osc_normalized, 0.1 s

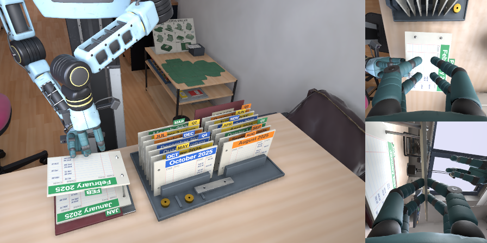R 468 -51 856, 98 14 13, -15 11 98, 0, tips 19 -8 130, 19 6 131, -19 7 130, -19 -8 130. L 528 2 944, -1 9 -100, 99 16 0, 15, tips 19 16 131, 19 -15 131, -19 -16 131, -19 16 131. Base. Camera 1111 73 1438, -77 23 -59, 25 97 6

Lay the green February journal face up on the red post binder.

[-0.002, -0.002, -0.006, 0.000, 0.000, 0.000, 1.00, 0.000, 0.000, 0.000, 0.000, 0.000, 0.000, 0.000, 0.000, 0.000, 0.000, 0.000, 0.000, -0.001, 0.003, 0.042, 0.000, 0.000, 0.000, 0.72, 0.000, 0.000, 0.000, 0.000, 0.000, 0.000, 0.000, 0.000, 0.000, 0.000, 0.000, 0.000, 0.000, 0.000, 0.000]
